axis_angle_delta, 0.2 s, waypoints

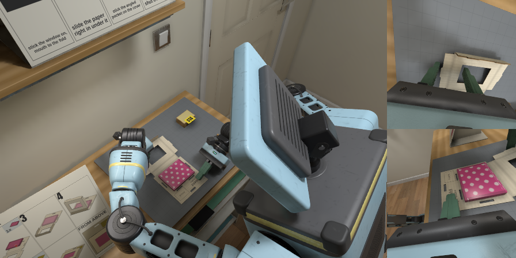R 409 -10 29, 9 86 -51, 100 -10 0, 0. L 626 82 37, 16 -17 -97, -14 -98 15, 56. Base. Camera 90 478 990, 38 -52 -76, -79 -61 3

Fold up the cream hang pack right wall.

right position: 0.0 -0.1 -1.2; rotation: -0.93 0.38 0.01 1.8
left position: 0.4 -0.1 -1.0; rotation: 0.39 0.25 0.89 0.1
base: 0.0 0.0 0.0
